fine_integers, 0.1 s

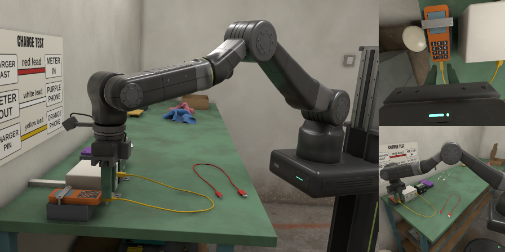R 780 182 66, 0 0 -100, -33 -94 0, 25. Base. Camera 849 893 368, -32 -92 -21, -95 32 6
77983,18220,6565,-30961,5221,-12,2495,0,0,0

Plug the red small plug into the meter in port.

75292,17807,8812,-31304,2600,18,2495,0,-2,0
